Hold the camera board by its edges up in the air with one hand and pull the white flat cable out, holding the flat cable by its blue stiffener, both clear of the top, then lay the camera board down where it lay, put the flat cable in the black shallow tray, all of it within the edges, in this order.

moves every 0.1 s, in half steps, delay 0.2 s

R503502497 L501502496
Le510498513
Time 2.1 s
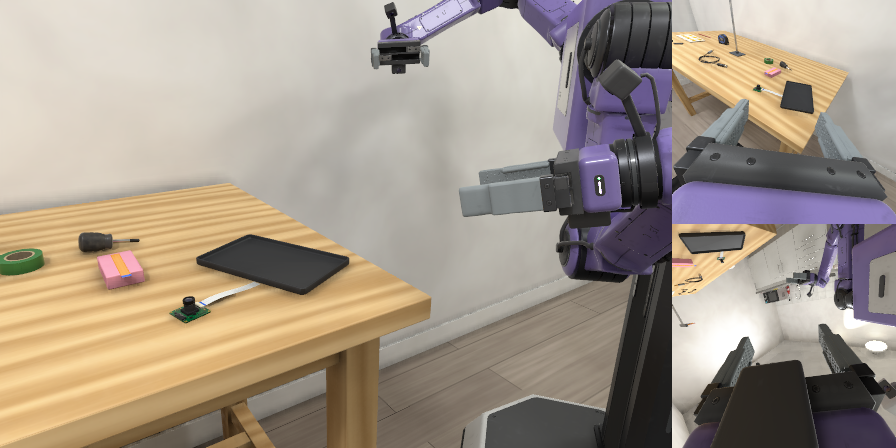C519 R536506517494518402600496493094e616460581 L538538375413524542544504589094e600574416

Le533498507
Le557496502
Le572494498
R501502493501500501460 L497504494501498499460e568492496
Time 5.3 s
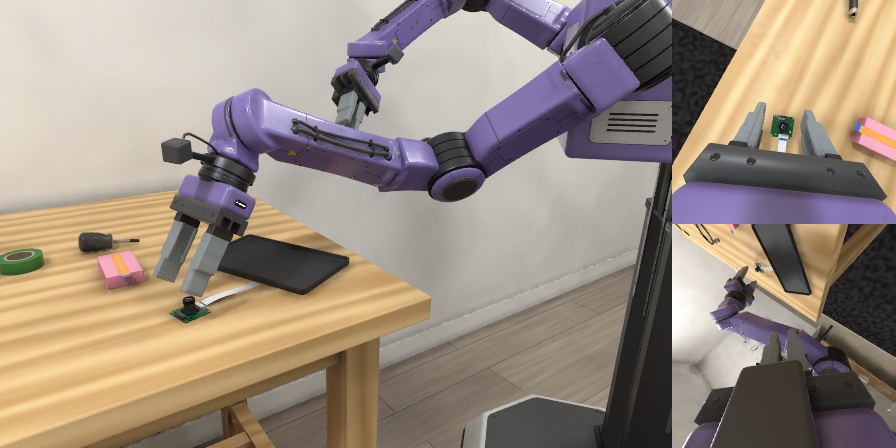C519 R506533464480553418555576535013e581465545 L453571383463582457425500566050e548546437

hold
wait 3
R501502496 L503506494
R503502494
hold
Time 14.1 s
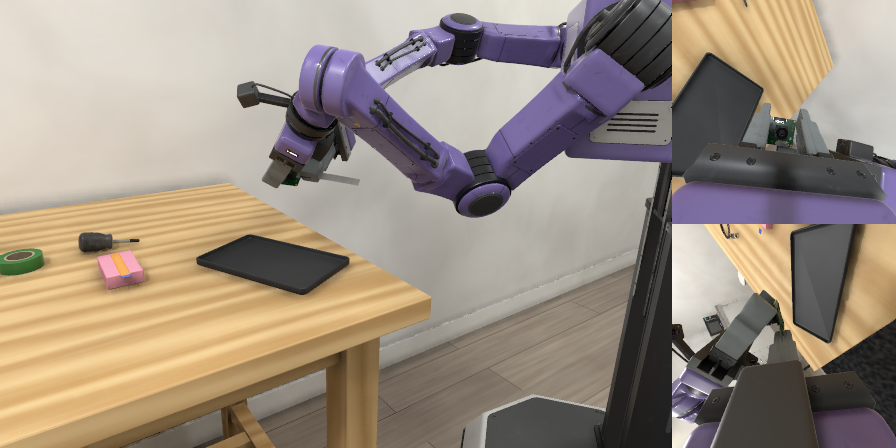C519 R491548435463557426520582554000e569494528 L477547439458565563527443578037e561555442

R504502496
R506502494
R510502493
R513504493
R517504491
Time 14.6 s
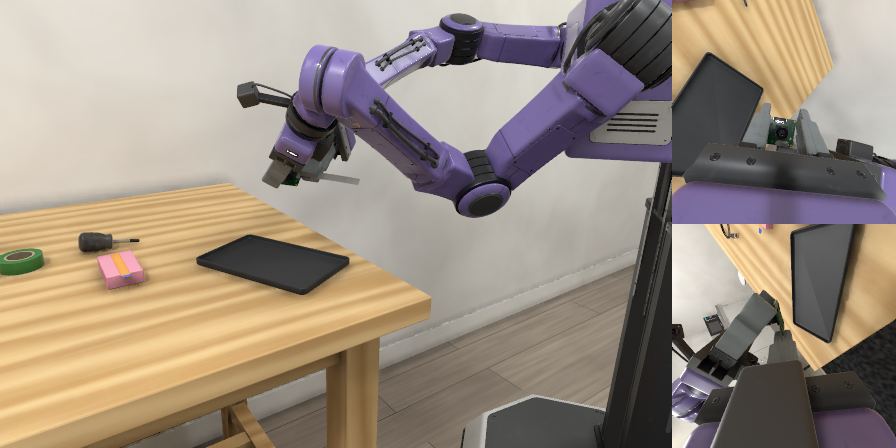C519 R491548435463557426520582553000e569494528 L477547439458565563527443578037e561555442

R520504491
R518502493
R521502490
R521502490 L501502496
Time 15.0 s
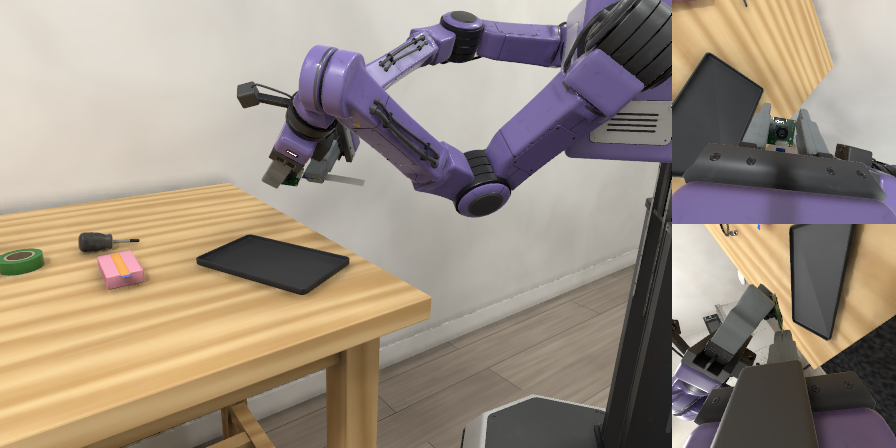C519 R493549434464557426520582553000e570492529 L477547439458565563527443578037e561555442

R521504490
hold
R508502494
hold
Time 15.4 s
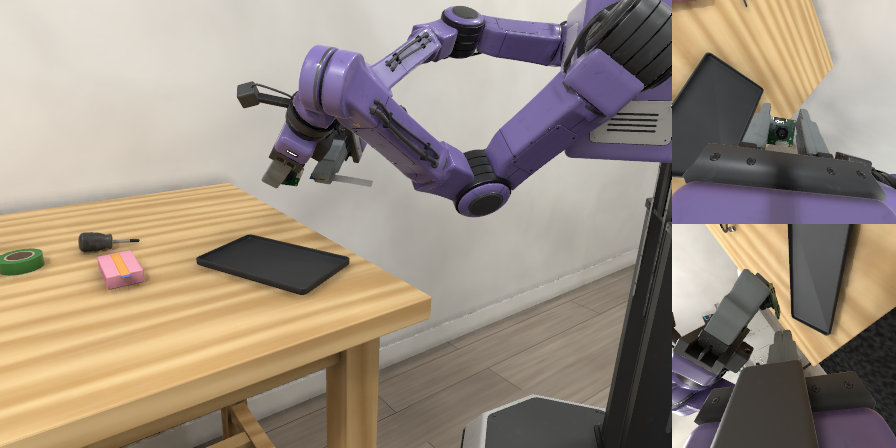C519 R496549433464557426520582554000e570490529 L477547439458565563527443578037e561555442

hold
R504494504497500497500 L494508483499494499500
R510488513493502496500 L486514469494486497500
R510482527486506489500 L474524447487474496500
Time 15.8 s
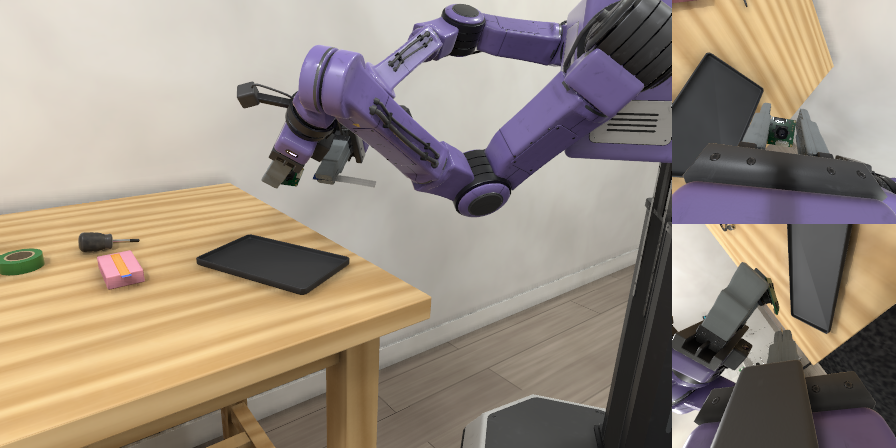C519 R497549433464557426520582553000e570490530 L477547439457565562526443578037e561555442

R510480535479508485500 L465532430482466493500
R506484540473510482500 L460538418477460492500
R500490540472510480500 L457542410474456492500
R493496535470510479500 L455542409474454492500
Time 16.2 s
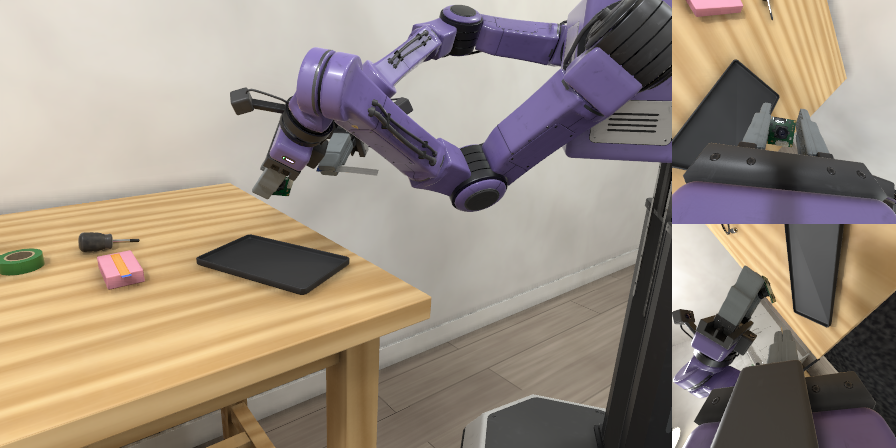C519 R498546439465552422528585544000e571491538 L472552430451571550512449585037e559552444

R490498533470510479500 L457542404474454492500
R490502530470510479500 L457542404474454492500
R489504528469512481500 L457542404474454492500
R489506528467510479500 L457540404474454492500e487492496
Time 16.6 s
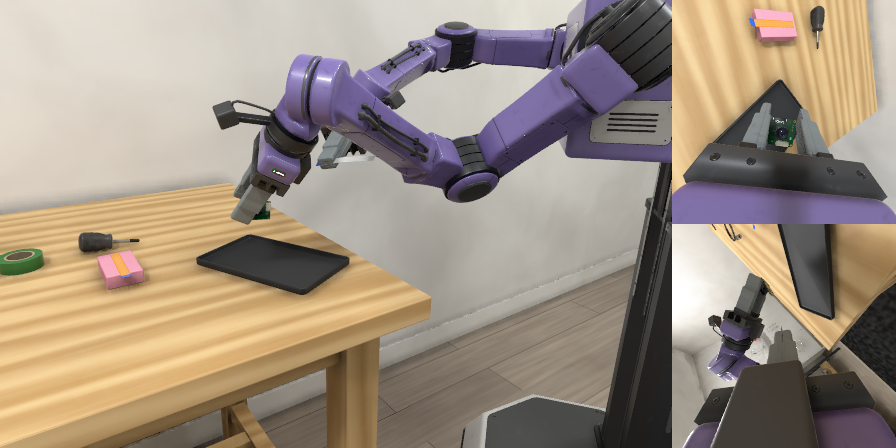C519 R497545445465543416540587528000e572499547 L465558415445579527488461591037e556549445

R486506528467512479500 L458540406474454492500e486494489
R485506530469512478500 L459538404473454493500e484496485
R485508530470512479500 L461540406473454493500e481494482
R485508530470510479500 L464540408473454493500e481494479
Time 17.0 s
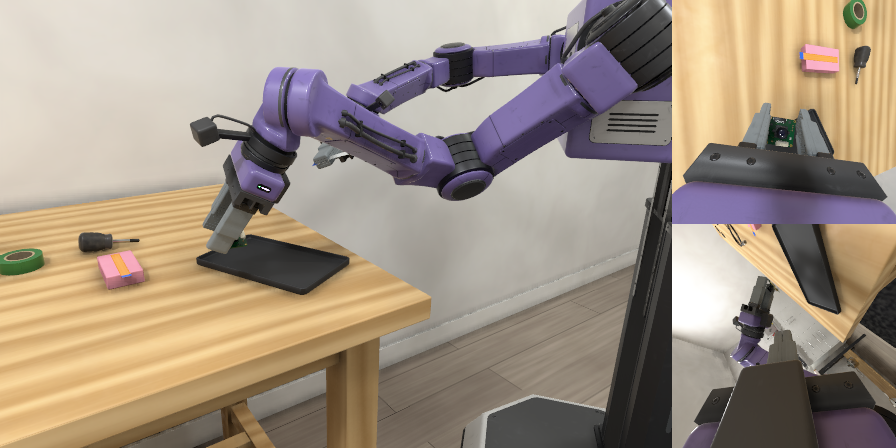C519 R495545450464532412551585510000e574510552 L458564401446584502463474589037e553548442

R485508530470510479500 L467542414474454492500e481494476
R488506524473508482500 L472546428476456493500
R489506520477508486500 L480550441477460495500
R494504511 L490550459480464495500
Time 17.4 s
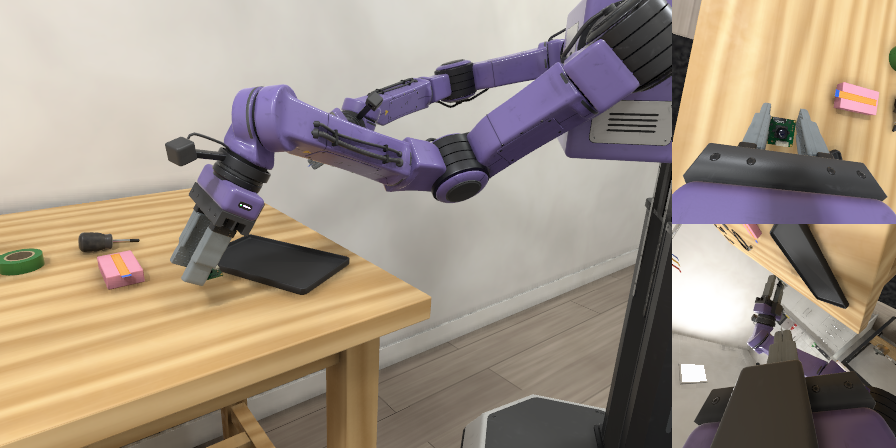C519 R492546455462521410561579493000e577519554 L452571387453585477441489580037e549547437

L495546473483470495500e497496503
L501538484487478496500e499492513
L501528490491486497500e500490517
L501518496496492499500e500490517
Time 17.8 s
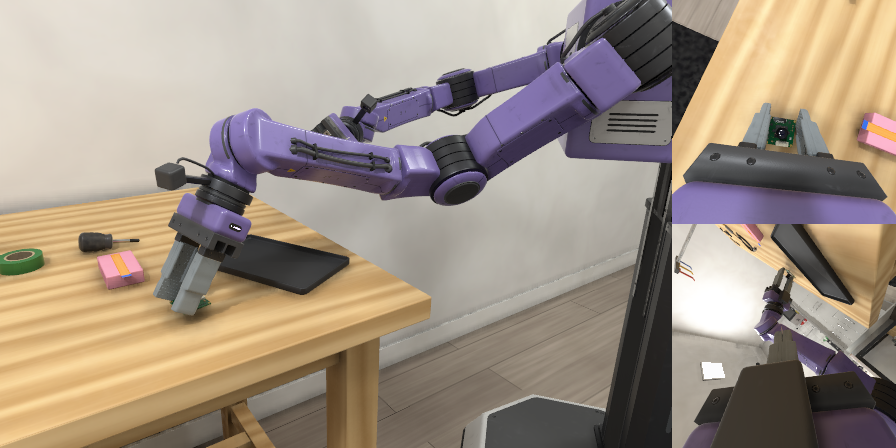C519 R491547457461517410564576487000e578523555 L451578382461583461428498569037e548547435

hold
L501506499
hold
hold
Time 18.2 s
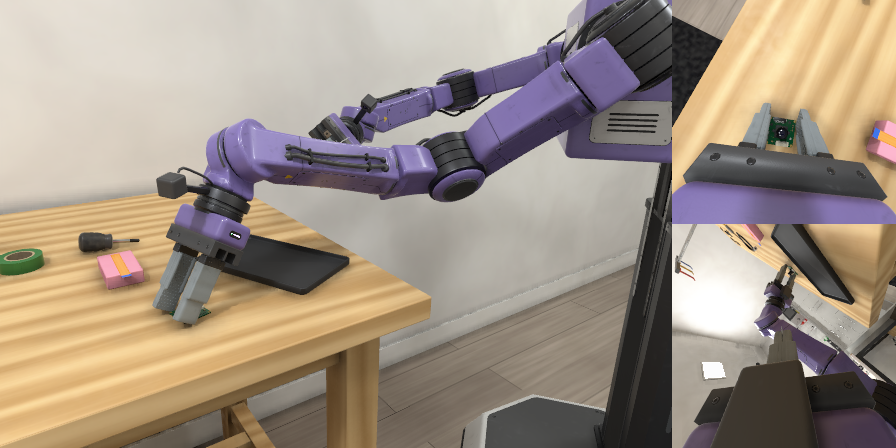C519 R491547457461517409563576487000e578523555 L451579382463583458425500566037e548546436

R500500497 L501506499500500500517
hold
hold
hold
hold
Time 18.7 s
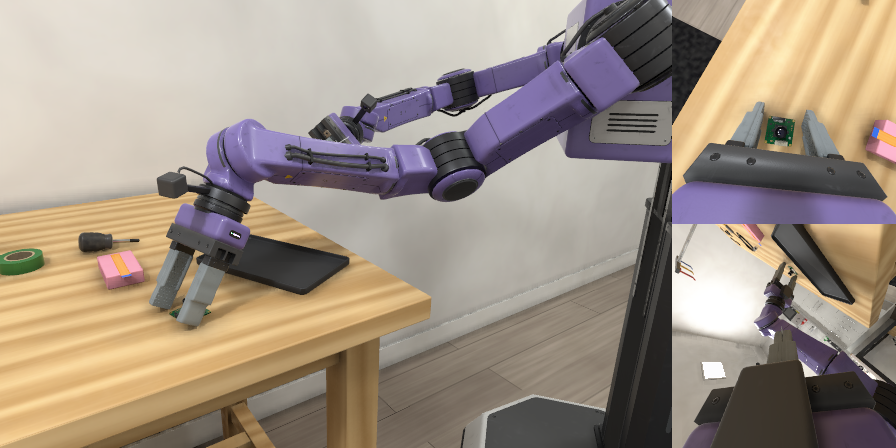C519 R491547457461517409563576487000e578522555 L451579382462582458425500566054e548546436

hold
L501506496e497484520
Le491462541
Le484440557
Le479424561
L501506496e479416558
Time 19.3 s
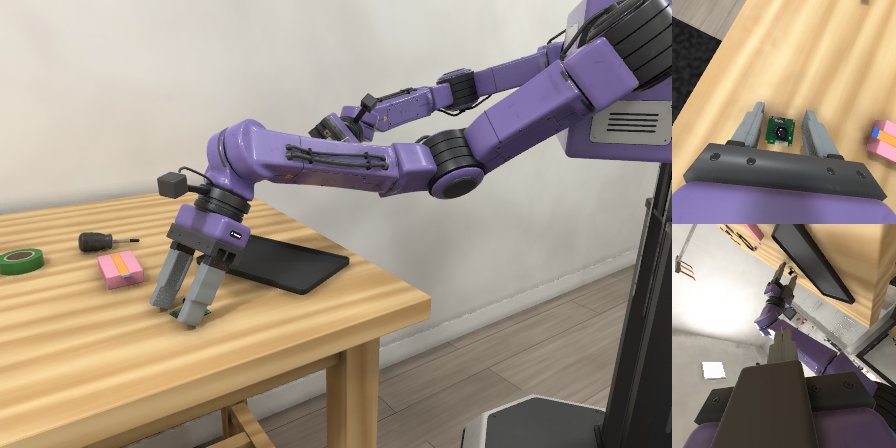C519 R491546457461517409563576487000e578522555 L451579382462582458425500566054e547542440

Le478408551
Le481410543
Le481408534
Le482410524
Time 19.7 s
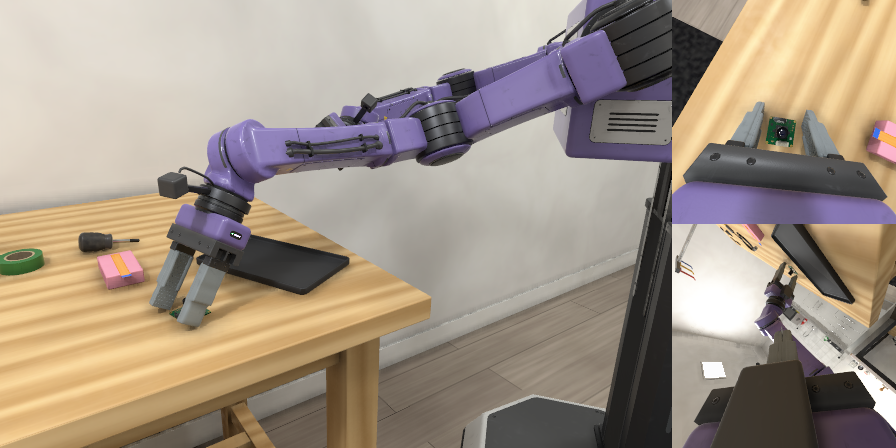C519 R492546457461517409563576487000e578522555 L451579382462582458425500566054e542529447

Le482408516
L501508499e482410507
Le482412499
Le484418493
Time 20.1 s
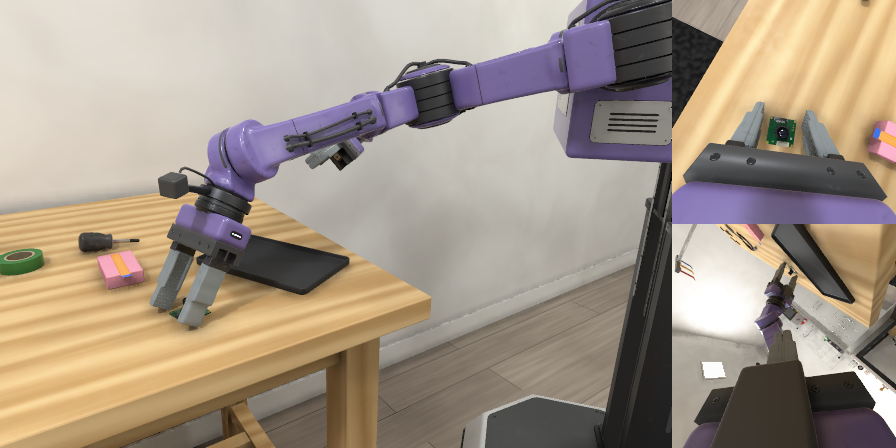C519 R492546457461517409563576487000e578522555 L451579382462582457425500566054e538514449

Re507506510 L501504499504500499500e489420489
L501488501513502498500e491422486
L503470506521504498500e496418484
L511454517533506501500e501406484
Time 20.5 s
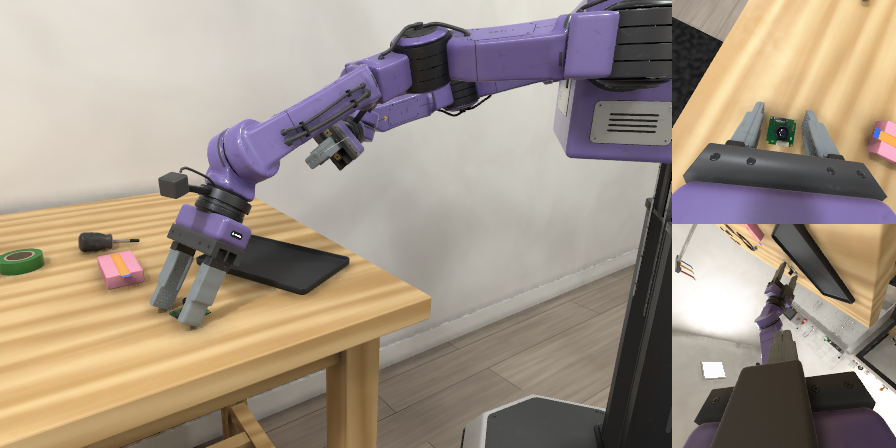C519 R491546457461517409563576487000e578523555 L451579382463582458425500566054e535501445

L520446528542508502500e510394482
L530452538548510505500e512394476
L534460542552512507500
L537470548554512508500
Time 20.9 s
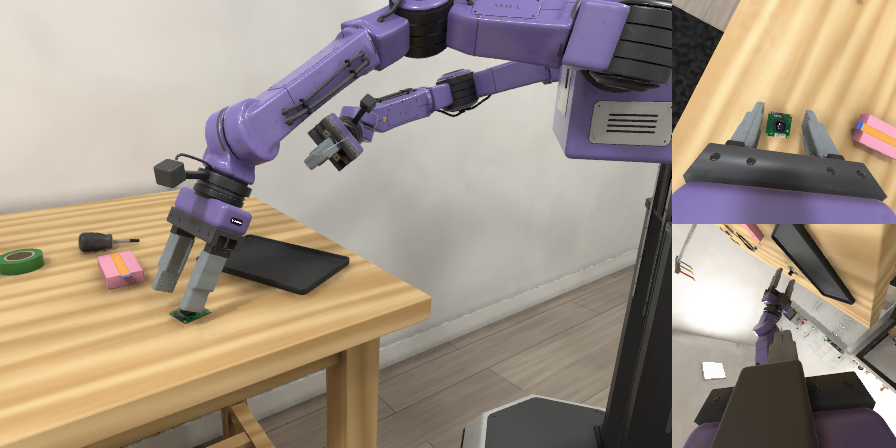C519 R491547457461517409563576487000e578523555 L453572385461588474427488567054e535484440

R500502494 L540474551552512509500
R498502490 L543476553552510509500
R496504482 L544476555551510508500
R491506469 L547476555551512508500
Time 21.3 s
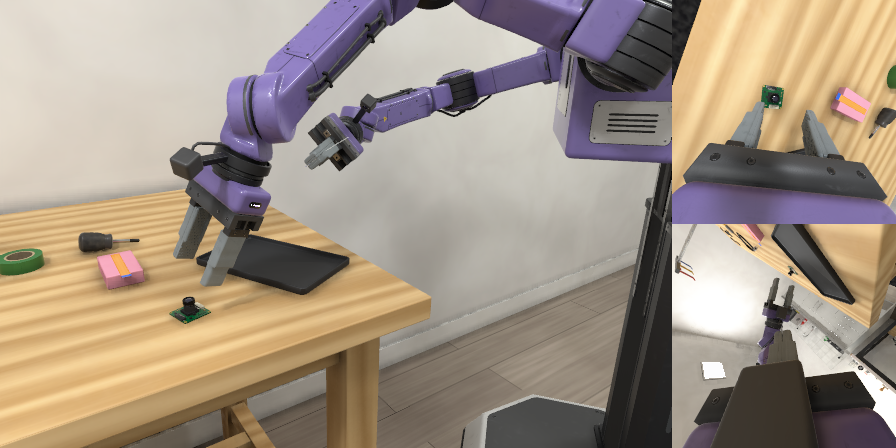C519 R491547457461517409563576487000e578523555 L458567393456590501433466565054e537470431

R485508458 L549476556552512507500
R483510449 L551474556554512505500
R480510446 L554470559554512502500
R480510449 L557466559552512501500
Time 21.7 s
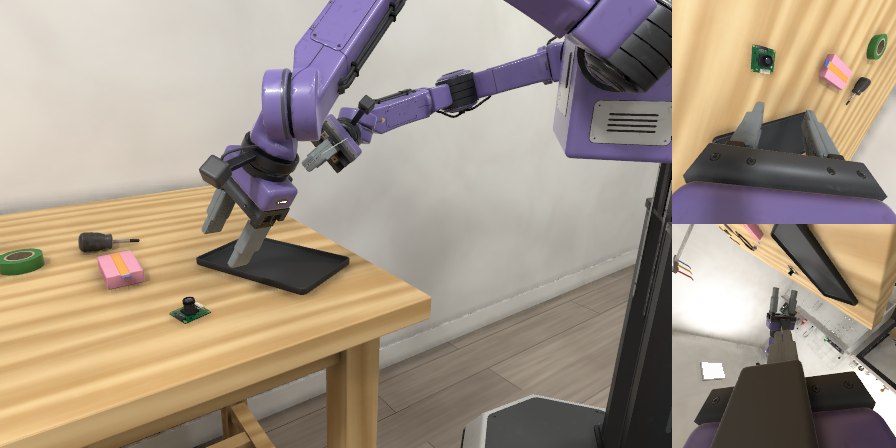C519 R489547452461517409563576487000e576523549 L466563402453583528438446557054e541460421

R483510455500502497500 L561462563552514498500
R487510462 L564458563552514495500
R490508468 L569454564552514492500
R491506475 L571452567549514490500
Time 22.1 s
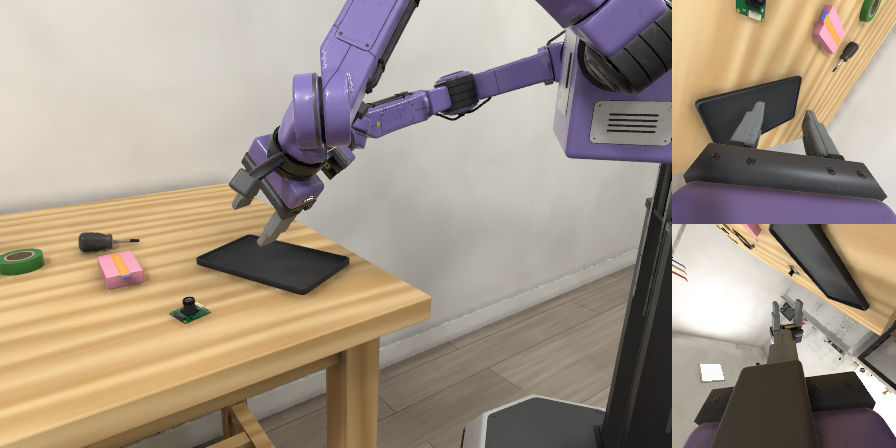C519 R486549445461517409564576487000e574524540 L475557413455571554442431543054e544455411

R494504480 L571450570549516487500
L567452571548516485500
L557456573547516487500
L543468567541512487500
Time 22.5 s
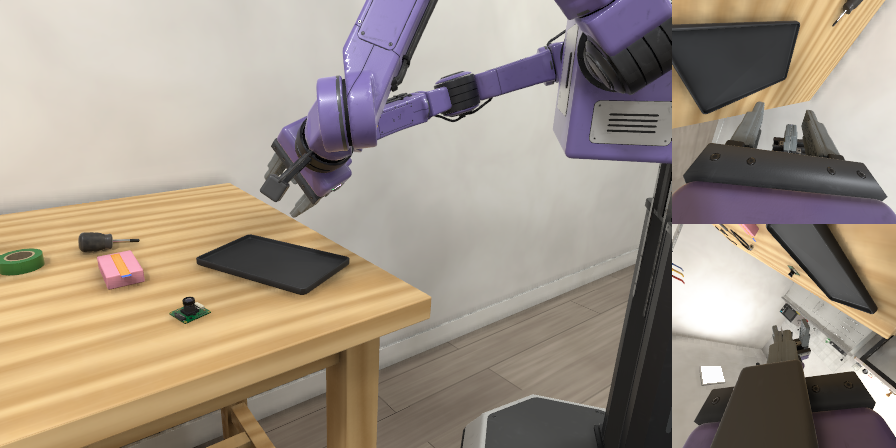C519 R485549441461517410564575487000e573524536 L486549424463556574441424528054e548451404

R500502497 L526478559534510488500
L512490545524506490500
L503498531515504493500
L499502516
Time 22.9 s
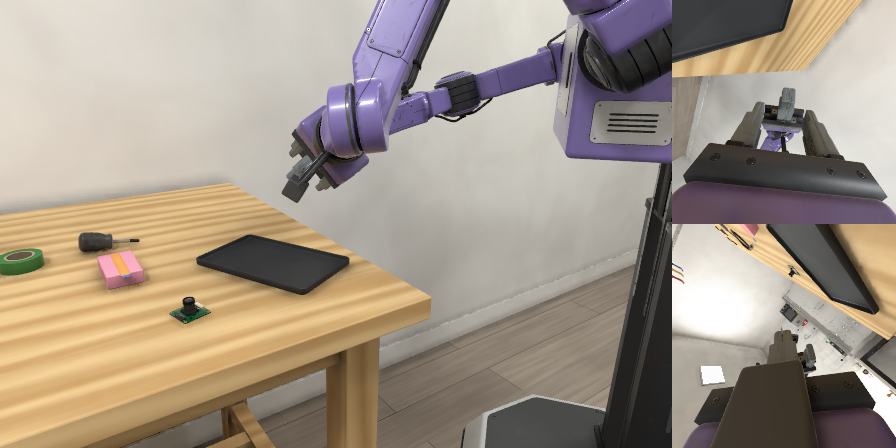C519 R485549441461517410564575487000e573524536 L492544436472541587438423516054e549451400

hold
hold
hold
hold
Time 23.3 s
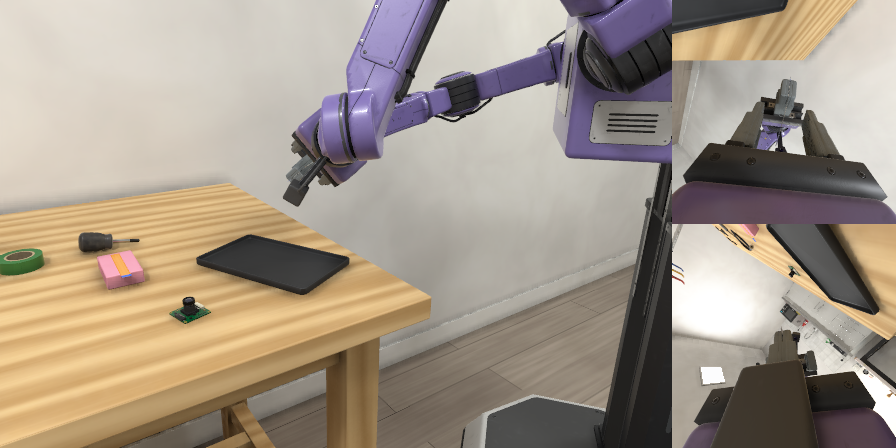C519 R485549441461517410564575487000e573524536 L492544439474537589436424513054e548452400

hold
hold
L500500497
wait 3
L501502496500500500460
L501502496500500500460
L501502496500500500460
L501500496500500500475
hold
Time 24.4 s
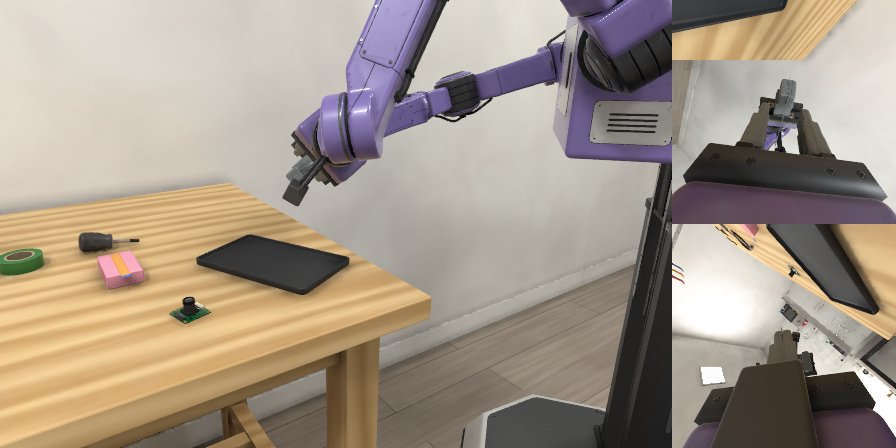C519 R485549441461517410564575487000e573524536 L492543439474537589436424513014e548452400

hold
L500502497
hold
hold
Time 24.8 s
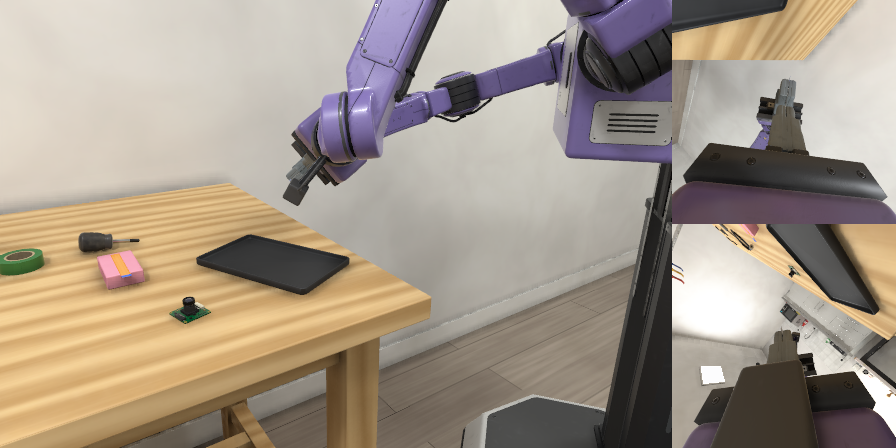C519 R485549441461517410564575487000e573524536 L492543439474537589436424513000e548452400

hold
R501502496500500500522
hold
hold
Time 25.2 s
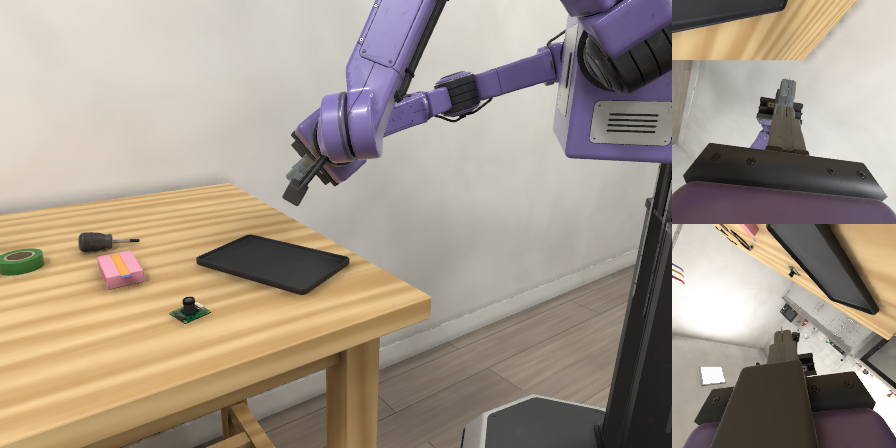C519 R485549441461517410564575487007e573524536 L492543439474537589436424513000e548452400

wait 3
R501500501
R507498510
R513496524 L500504494499502501500
R522492544 L497510492490502507500
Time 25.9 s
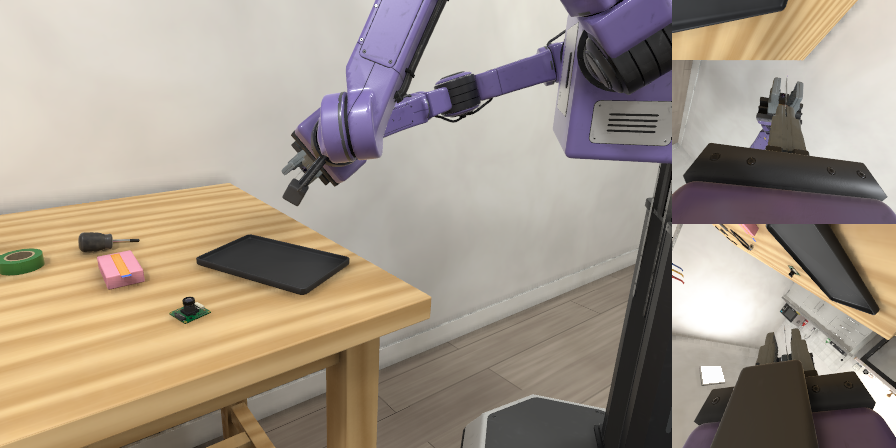C519 R485549441461517410564575487022e573524537 L492543439474537589436424513000e548452400

R529490562 L494518489482504516500
R538486582e536504609 L490528485472504523500
R542484594e542498614 L487532482465506527500
R545482600e551498614 L486536480462506530500
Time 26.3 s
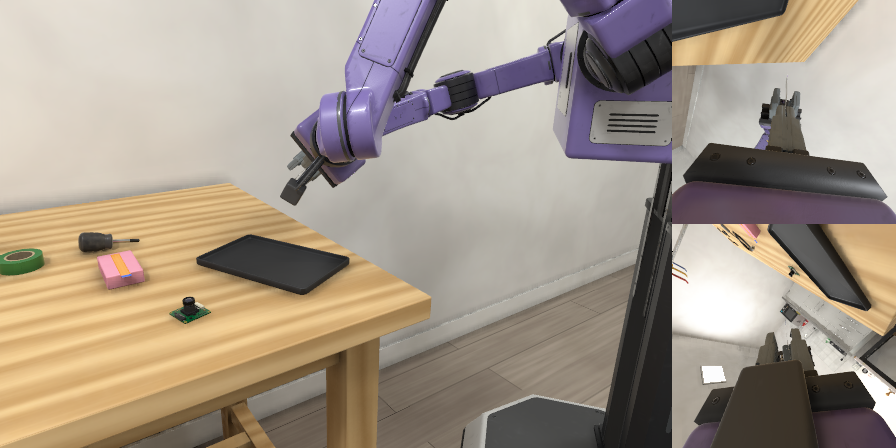C519 R488548448461517410564575486022e575523548 L491545438473541587440422518000e548452402

R543480596 L484536479461506532500
R539484577 L486538478461506532500
R529488556 L486536478459506530500
R517494531 L484536476459506530500
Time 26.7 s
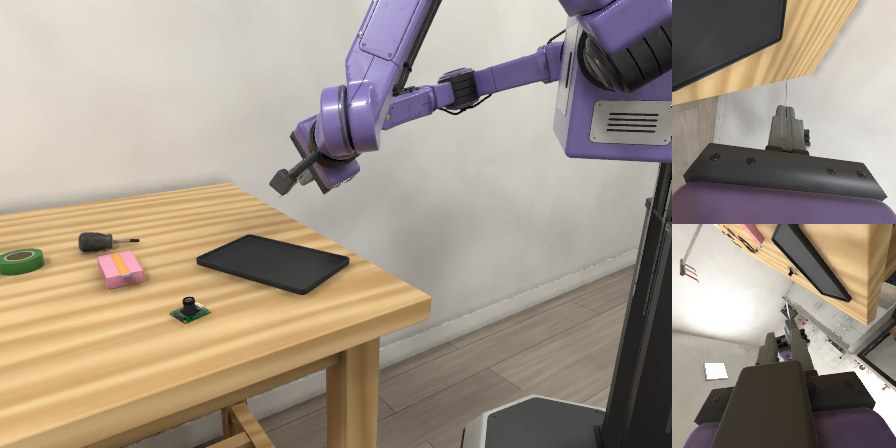C519 R494545464460517410564575486022e582521564 L489550436468553578454419536000e548451407

L484536476459506530500
R504500501 L484536476461506532500
L484534476461506532500
L483534478461506532500
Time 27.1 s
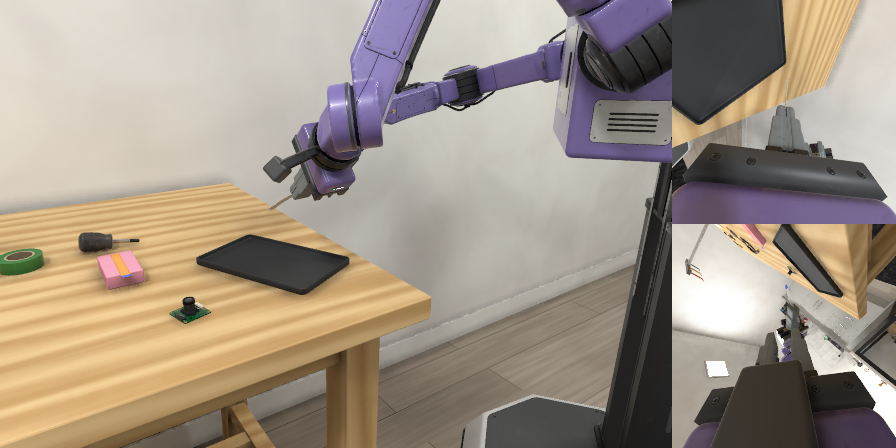C519 R497544470461517410564575486022e584520568 L486556433461564566469423556000e548450412

L483534478459506530500
L484536479459506530500
L484536479461504532500
L484538479461504532500
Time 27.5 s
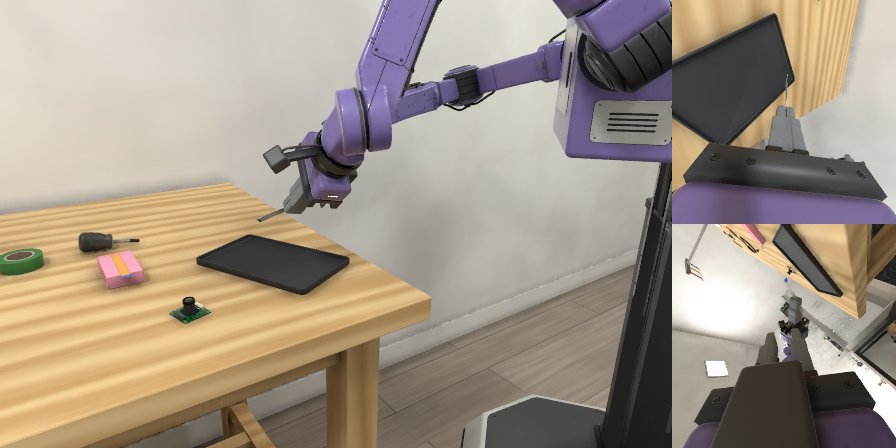C519 R497544470461517410564575486022e584520568 L483561429452570553483433572000e547451417

L486540478461506532500
L486544478461506532500
L487546482462506530500
L490546485468504524500
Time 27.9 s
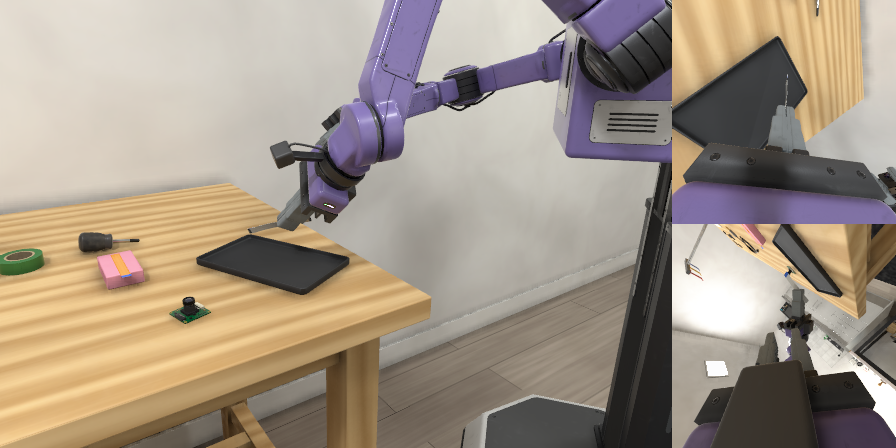C519 R497544470461517410564575487022e584520568 L481567427441571539496449586000e545456426

L494542489475504520500
L497536492483502514500
L500526494489502509500
L499516496494500506500
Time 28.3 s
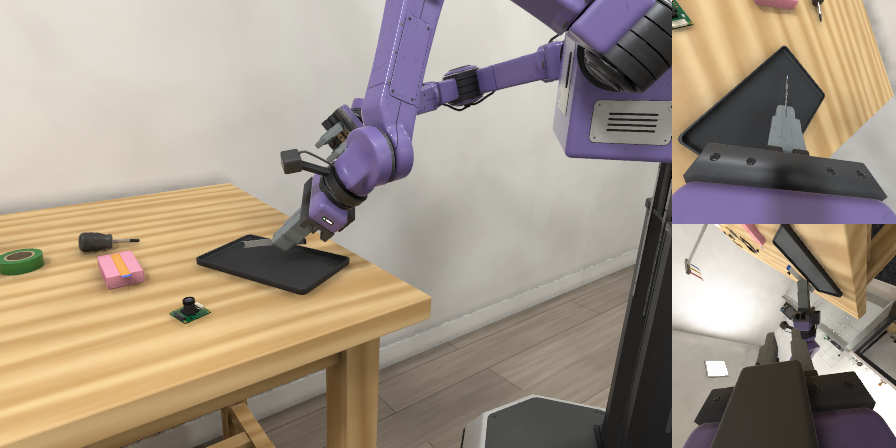C519 R497544470461517410564575486022e584520568 L479574425433568529504465593000e542464436

L500508497
hold
hold
L500502497500500500518
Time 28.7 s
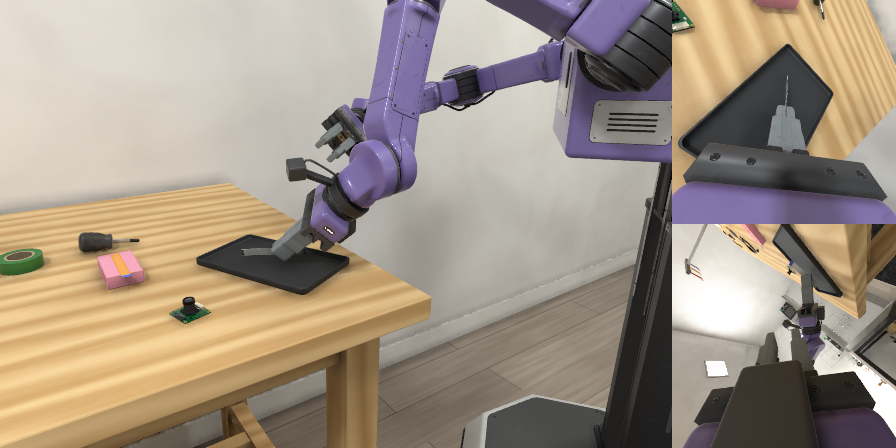C519 R497544470461517410564575487022e584520568 L479576424431567527506468595000e542467438

L500500497
hold
hold
L503498497
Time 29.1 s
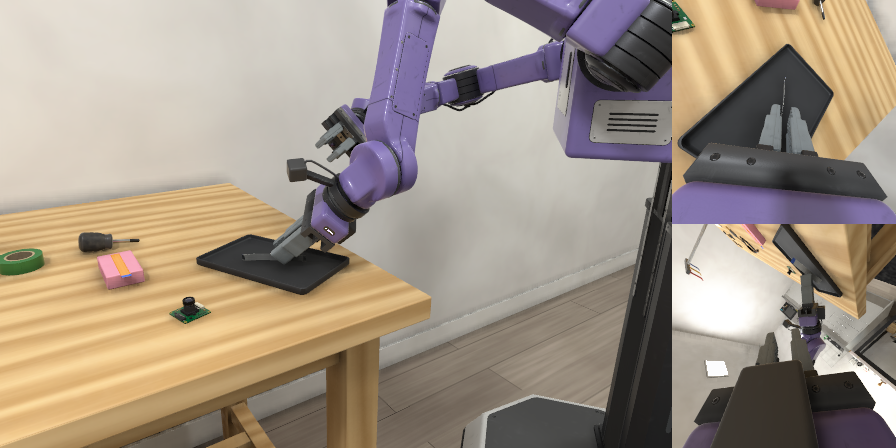C519 R497544470461517410564575487022e584520568 L479576424431567526506468595018e542467439

L507494496
L513484493
L523470488
L532452484
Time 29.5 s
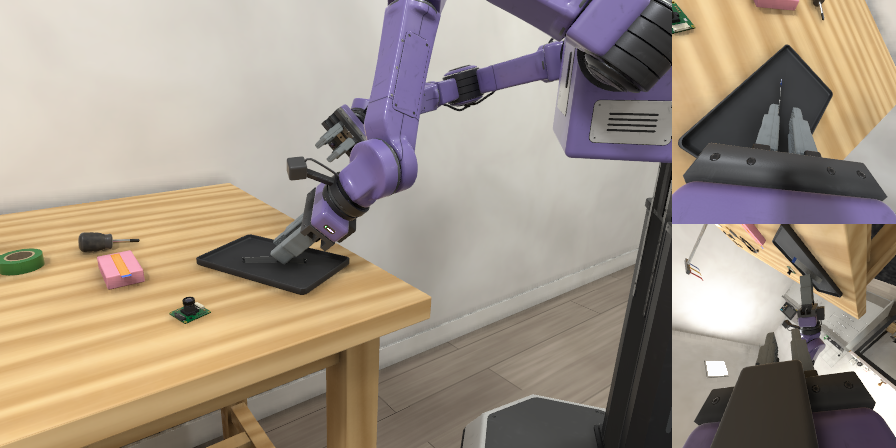C519 R497544470461517410564575487022e584520568 L479575424431567526506468595018e543465439

L539430480e559430505
L544412478e575408484
L544400478e590394465
L541398481e600398466
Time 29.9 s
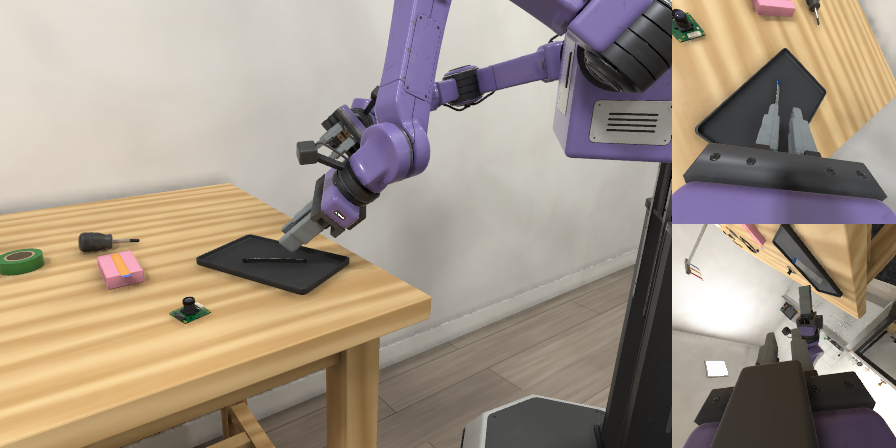C519 R497544470461517410564575487022e584521568 L484567422431567526506469595018e549456437

R503500497501500501500 L531414486
L521436490
L510464493
R499502499
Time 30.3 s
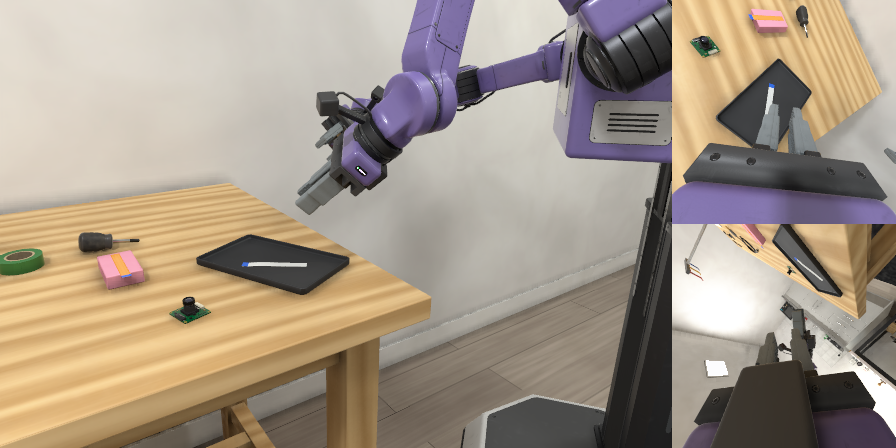C519 R497544470461517410564576487022e584520568 L490551420430567526506469595018e562442430

L500496494
hold
hold
hold
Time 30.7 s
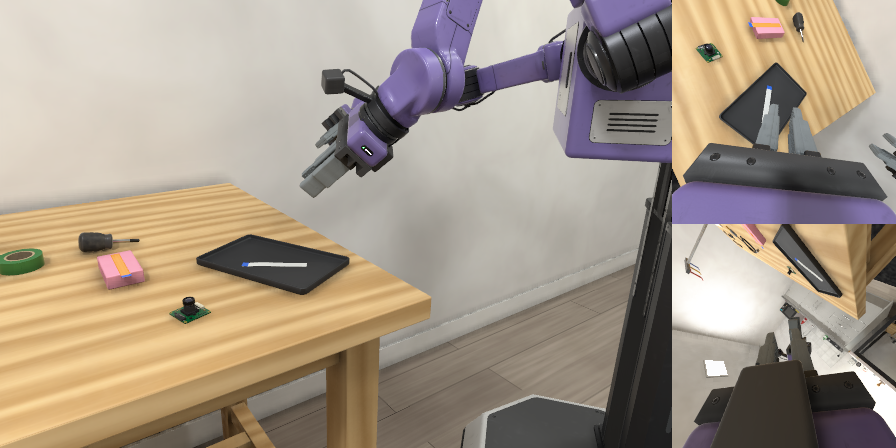C519 R497544470461517410564576487022e584520568 L491548420431567526506469595018e564441429

hold
hold
hold
hold
